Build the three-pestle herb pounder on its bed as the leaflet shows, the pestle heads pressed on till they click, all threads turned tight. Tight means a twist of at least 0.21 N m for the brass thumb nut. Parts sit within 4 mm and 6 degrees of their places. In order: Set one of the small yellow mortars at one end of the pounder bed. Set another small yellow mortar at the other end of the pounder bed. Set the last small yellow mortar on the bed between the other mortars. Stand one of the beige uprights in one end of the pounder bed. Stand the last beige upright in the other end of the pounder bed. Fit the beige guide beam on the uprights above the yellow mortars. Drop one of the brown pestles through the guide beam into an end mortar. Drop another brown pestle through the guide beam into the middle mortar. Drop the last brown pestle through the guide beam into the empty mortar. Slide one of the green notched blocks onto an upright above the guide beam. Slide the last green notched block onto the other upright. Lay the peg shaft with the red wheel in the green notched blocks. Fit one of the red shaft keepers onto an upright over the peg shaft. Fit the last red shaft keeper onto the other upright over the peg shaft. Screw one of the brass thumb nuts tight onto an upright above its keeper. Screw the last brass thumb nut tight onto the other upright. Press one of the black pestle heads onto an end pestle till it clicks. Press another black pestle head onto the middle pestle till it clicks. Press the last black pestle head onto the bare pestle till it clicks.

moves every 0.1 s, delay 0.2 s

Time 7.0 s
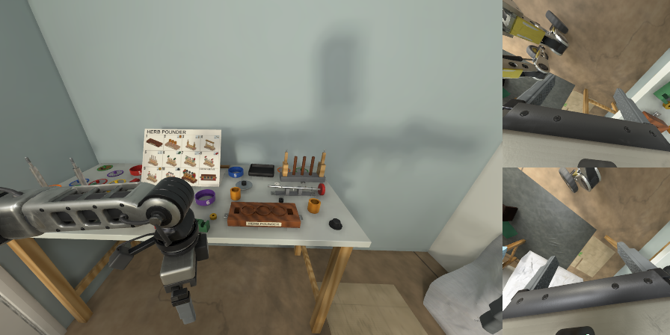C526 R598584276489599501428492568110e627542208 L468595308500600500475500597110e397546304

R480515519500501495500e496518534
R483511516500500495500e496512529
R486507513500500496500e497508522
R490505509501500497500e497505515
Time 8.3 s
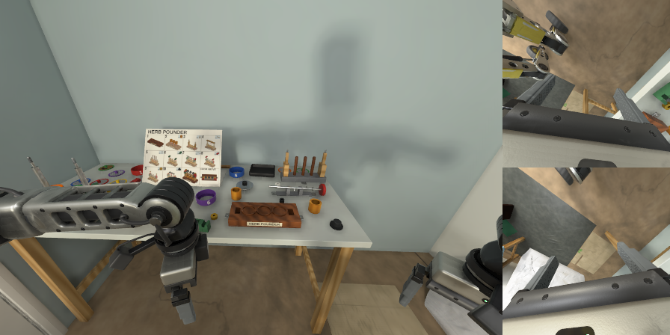C526 R585596289500600500429500571110e625556230 L468596308500600500475500597110e397546304

B500500557
B500500554
B500500542
B500500525
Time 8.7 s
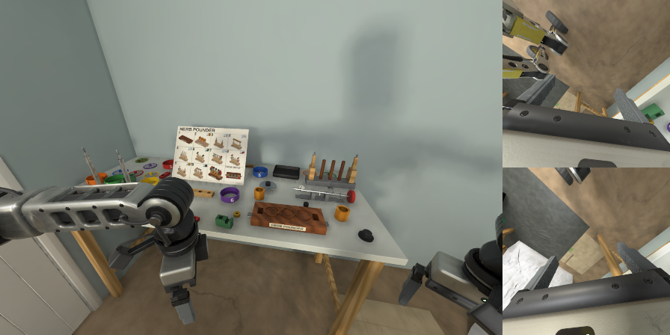C526 R585596290500600500429500571110e626557229 L468596308500600500475500597110e398546306

B503500508
R501500499 L501500500 B511500499
B522500498
B534500500
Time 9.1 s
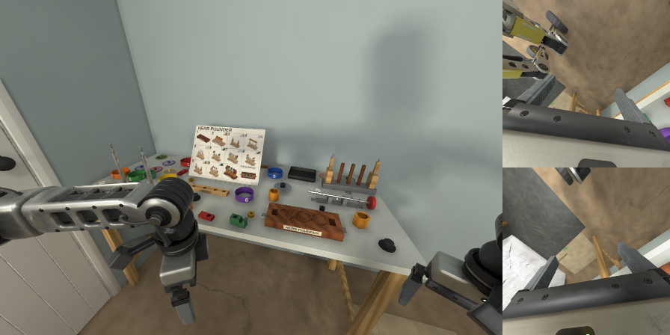C526 R585596290500600500429500571110e625557232 L468595308500600500475500597110e396546303

B545500501
B553500501
B559500502
B563500502
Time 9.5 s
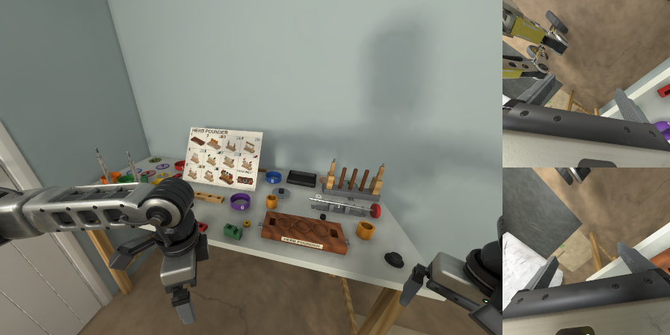C526 R585596289500600500429500571110e625556229 L468596308500600500475500597110e396546301

B565500501
B565500501
B563500501
B558500501
